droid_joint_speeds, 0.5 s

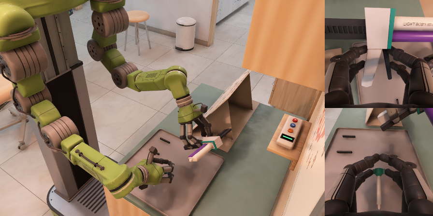R joints 8 -14 63 50 98 -121 42, 512 -46 834, 7 83 -55, 100 -3 8, 0, tips 19 -5 146, 18 9 146, -18 20 146, -18 -21 146. L joints -10 -30 80 68 157 96 -120, 575 90 883, 57 -19 -80, -22 -97 8, 34, tips 19 22 145, 18 -27 147, -18 -36 147, -18 31 145. Torso joints 620. Base. Camera 850 -582 1597, -43 66 -61, 83 55 0

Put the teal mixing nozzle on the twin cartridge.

[-0.04, -0.07, 0.09, 0.38, -0.38, 0.36, -0.21, 1.00, 0.000, 0.000, 0.000, 0.000, 0.000, 0.000, 0.000, 0.000, 0.000, 0.000, 0.000, 0.000, 0.00, 0.00, 0.00, 0.00, 0.00, 0.00, 0.00, 0.85, 0.000, 0.000, 0.000, 0.000, 0.000, 0.000, 0.000, 0.000, 0.000, 0.000, 0.000, 0.000, 0.000, 0.000, 0.000, 0.000]
